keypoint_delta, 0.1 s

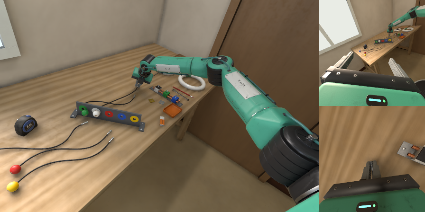R -10 613 918, -19 92 35, 98 21 -2, 8. L -25 303 -175, -31 17 94, 88 42 21, 110. Camera 642, 13 63 77, 98 -20 0

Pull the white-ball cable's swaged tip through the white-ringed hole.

R501507481509501503495497503 L501500500499500500499499500
